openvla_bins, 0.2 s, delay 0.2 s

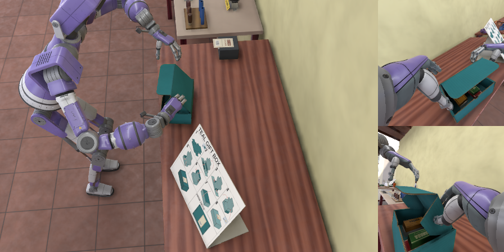R -66 -116 1953, 16 -21 96, 65 -71 -27, 36, tips 15 21 125, 20 72 126, 4 72 125, -13 73 122. L -107 -341 2026, 9 86 51, -93 -10 35, 92, tips 15 7 124, 21 -100 125, 4 -100 126, -12 -101 122. Base. Camera 2399, -2 -62 -79

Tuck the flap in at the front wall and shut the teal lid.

128 128 128 128 128 128 92 128 128 128 128 128 128 128 128 128 128 128 128 124 156 112 145 107 120 244 128 128 128 128 128 128 128 128 128 128 128 128 128 128 128
